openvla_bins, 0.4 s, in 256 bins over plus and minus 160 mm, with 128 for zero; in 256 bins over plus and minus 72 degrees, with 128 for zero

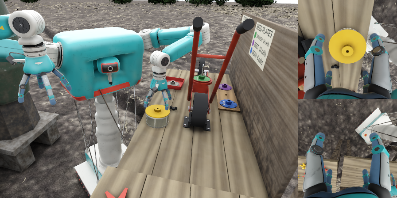R -336 -20 628, -1 88 47, 78 -29 56, 126, tips 0 -73 123, 72 0 123, 0 72 123, -72 0 123. L 46 12 953, -1 88 48, -85 24 -46, 126, tips 0 73 123, 73 0 123, 0 -73 123, -73 0 123. Base. Camera 1302, 1 -88 -47

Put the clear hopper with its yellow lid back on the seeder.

128 128 128 128 128 128 255 128 128 128 128 128 128 128 128 128 128 128 128 128 140 134 128 128 128 255 128 128 128 128 128 128 128 128 128 128 128 128 128 128 128
